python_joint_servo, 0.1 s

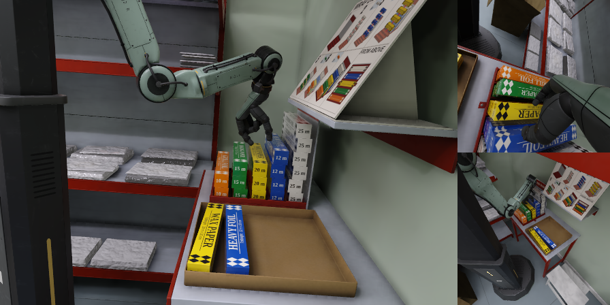R joints 32 15 96 22 -108 -125, 530 -221 992, 30 -35 -89, -4 93 -38, 34, tips 19 19 148, 20 93 150, 8 52 89, -13 49 79. Torso joints 827. Base. Camera -382 -790 1210, 77 59 -25, 62 -78 7
arm.servo_j([0.557, 0.270, 1.669, 0.377, -1.880, -2.189])
arm.gripper.move(0.034)
arm.move_thumb(0.019, 0.019, 0.148)
arm.move_index(0.020, 0.093, 0.150)
arm.move_middle(0.008, 0.052, 0.089)
arm.move_ring(-0.013, 0.049, 0.079)
torso.move(0.827)
base.move(0.000, 0.000, 0.000)

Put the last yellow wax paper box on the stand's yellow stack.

arm.servo_j([0.640, 0.130, 1.820, 0.418, -1.808, -2.036])
arm.move_middle(0.007, 0.052, 0.089)
